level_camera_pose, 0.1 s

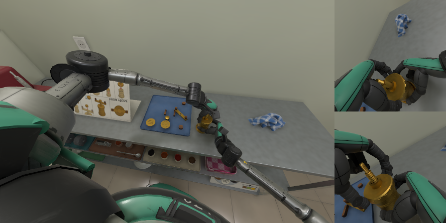R 187 516 347, -59 49 64, 74 0 67, 50, tips 15 13 124, 24 76 125, 6 78 125, -10 43 56, -22 42 51. L 184 460 349, -1 100 0, -86 -1 -50, 61, tips 16 -8 124, 24 -85 125, 7 -84 125, -10 -42 56, -22 -41 51. Base. Head 23 46. Camera 559, -2 76 65, 100 3 0
R547629337441549564574500567050t500500500i500500500m500500500r500500500l500500500 L546615337499600500414499450061t500500500i500500500m500500500r500500500l500500500 B500500500 E500500

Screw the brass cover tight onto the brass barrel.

R547629337441549564574500567035t502537490i498480495m499482495l501499501 L546615338500600500402500481047t499485499i499509499m500506499
